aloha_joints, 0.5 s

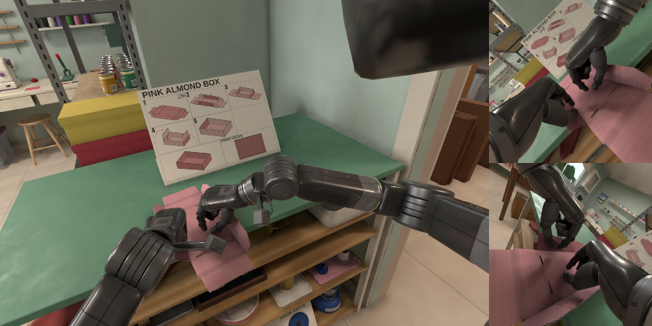R joints 66 35 -58 105 55 -50 13, 559 -25 870, 24 27 -93, 62 70 36, 0, tips 16 36 124, 16 58 126, 6 44 74, -10 40 66, -21 39 60. L joints 57 29 -49 116 27 -74 37, 546 44 880, 31 -14 -94, -85 40 -34, 0, tips 16 -36 124, 16 -58 125, 6 -43 74, -10 -40 66, -21 -39 60. Torso joints 199. Camera 117 113 1319, 74 -42 -52, -53 -85 -7
[0.996, 0.499, -0.849, 2.024, 0.472, -1.287, 0.645, 0.00, 0.016, -0.036, 0.124, 0.016, -0.058, 0.125, 0.006, -0.043, 0.074, -0.010, -0.040, 0.066, -0.021, -0.039, 0.060, 1.152, 0.617, -1.014, 1.828, 0.967, -0.873, 0.231, 0.00, 0.016, 0.036, 0.124, 0.016, 0.058, 0.126, 0.006, 0.044, 0.074, -0.010, 0.040, 0.066, -0.021, 0.039, 0.060, 0.199]

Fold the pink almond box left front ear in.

[1.030, 0.546, -0.817, 2.225, 0.529, -1.457, 0.723, 0.01, 0.015, -0.035, 0.124, 0.016, -0.058, 0.125, 0.006, -0.043, 0.074, -0.010, -0.040, 0.066, -0.021, -0.039, 0.060, 1.139, 0.619, -1.024, 1.822, 0.962, -0.870, 0.226, 0.25, 0.015, 0.012, 0.128, 0.016, 0.059, 0.126, 0.006, 0.044, 0.074, -0.010, 0.040, 0.067, -0.021, 0.039, 0.060, 0.199]
